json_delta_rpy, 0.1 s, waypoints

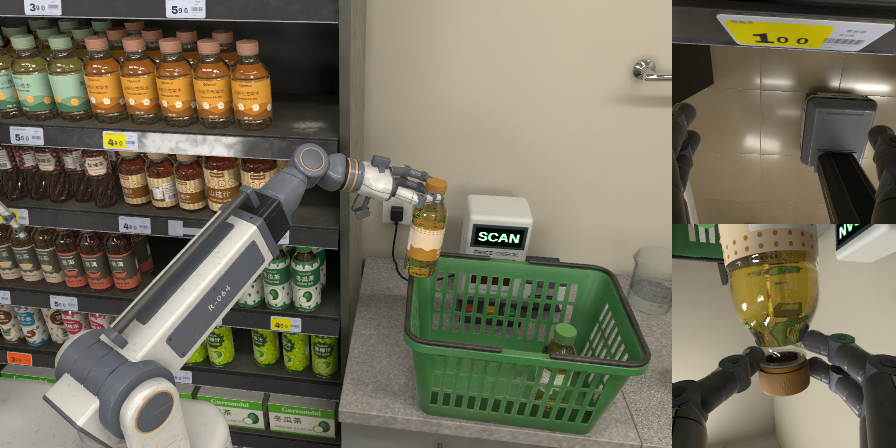R 495 -592 435, 31 -90 -30, 95 32 0, 29, tips 0 -23 145, 12 22 146, -12 24 146. L 532 414 239, 0 0 -100, 0 -100 0, 126, tips 0 75 145, 12 -74 147, -12 -74 147. Camera -427 -553 915, 85 13 -52, 15 -99 -1

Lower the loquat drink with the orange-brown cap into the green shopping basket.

{"right": {"position": {"x": -0.5, "y": 0.0, "z": 0.9}, "rotation": {"roll": 0.1, "pitch": -0.1, "yaw": -0.2}, "grip": 0.11, "thumb": {"thumb_x": 0.0, "thumb_y": 13.1, "thumb_z": -4.7}, "index": {"index_x": 0.0, "index_y": -9.0, "index_z": -3.2}, "middle": {"middle_x": 0.0, "middle_y": -11.9, "middle_z": -2.8}}, "left": {"position": {"x": -0.2, "y": 0.7, "z": -0.2}, "rotation": {"roll": 0.0, "pitch": -0.1, "yaw": 0.0}}}
